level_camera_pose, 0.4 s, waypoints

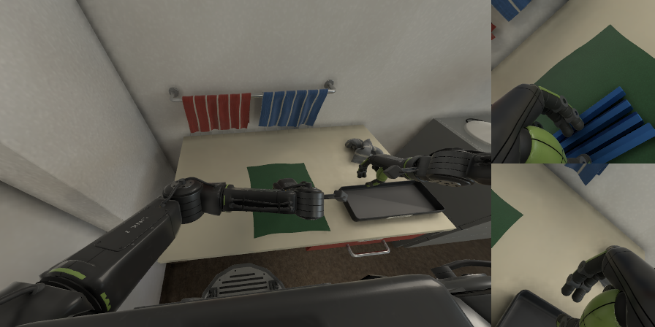R 414 472 318, 0 100 0, -10 0 100, 21, tips 15 29 124, 24 65 126, 6 65 126, -10 40 66, -21 39 60. L 147 545 279, 0 100 1, 11 1 -99, 28, tips 15 -25 125, 24 -68 126, 6 -68 125, -10 -40 65, -22 -39 59. Base. Head -6 50. Camera 1356, 0 77 64, 100 0 0
R603618329500600500490500600021t500500500i500500500m500500500r500500500l500500500 L537636320500600501511501401028t500500500i500500500m500500500r500500500l500500500 B500500500 E500500

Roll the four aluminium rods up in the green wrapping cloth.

Rm500500499 L536629320500600501505501400038t500504499i500495499m500495500
